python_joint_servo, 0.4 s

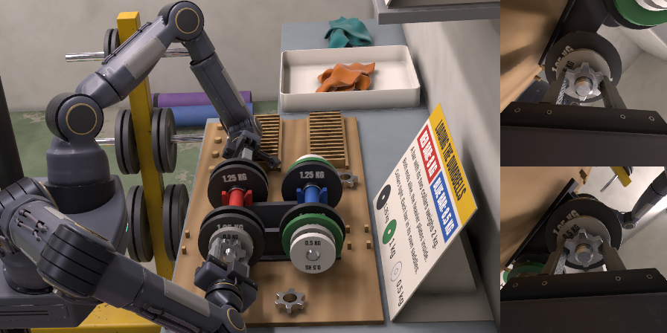R joints 50 59 30 98 37 70 79, 429 -140 933, 0 100 0, -76 0 65, 53. L joints 32 53 3 98 53 84 -35, 428 153 934, 1 -100 0, 49 0 87, 52. Torso joints 519. Base. Camera 607 -1432 1853, -8 87 -49, 100 6 -7
right.servo_j([0.875, 1.026, 0.519, 1.717, 0.642, 1.221, 1.371])
right.gripper.move(0.053)
left.servo_j([0.559, 0.932, 0.044, 1.705, 0.931, 1.471, -0.612])
left.gripper.move(0.052)
torso.move(0.519)
base.move(0.000, 0.000, 0.000)

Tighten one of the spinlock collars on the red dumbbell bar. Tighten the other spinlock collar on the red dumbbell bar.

right.servo_j([0.766, 0.980, 0.369, 1.718, 0.757, 1.290, 1.975])
right.gripper.move(0.044)
left.servo_j([0.634, 0.938, 0.148, 1.707, 0.875, 1.421, -1.252])
left.gripper.move(0.044)
torso.move(0.518)
